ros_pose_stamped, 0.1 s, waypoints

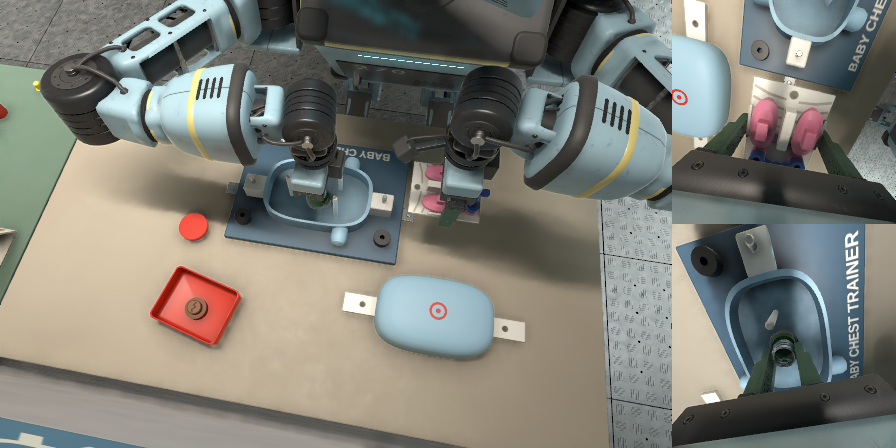R 355 -126 52, 1 0 -100, -100 2 -1, 30. L 357 85 113, 0 1 -100, -100 1 0, 90. Base. Camera 692 -25 741, -37 -8 -92, -17 99 -2
right_pose: {position: {x: 0.3554, y: -0.1260, z: 0.0521}, orientation: {x: -0.700, y: 0.714, z: -0.004, w: 0.002}}
right_gripper: {position: 0.0296}
left_pose: {position: {x: 0.3566, y: 0.0853, z: 0.1132}, orientation: {x: -0.705, y: 0.709, z: 0.003, w: 0.003}}
left_gripper: {position: 0.0905}
base: {forward: 0.0000, left: 0.0000, turn_left: 0.000}

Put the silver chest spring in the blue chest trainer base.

right_pose: {position: {x: 0.3554, y: -0.1260, z: 0.0471}, orientation: {x: -0.705, y: 0.710, z: -0.004, w: 0.004}}
right_gripper: {position: 0.0270}
left_pose: {position: {x: 0.3564, y: 0.0845, z: 0.1136}, orientation: {x: -0.705, y: 0.709, z: 0.002, w: 0.004}}
left_gripper: {position: 0.0878}
base: {forward: -0.0007, left: 0.0003, turn_left: 0.000}
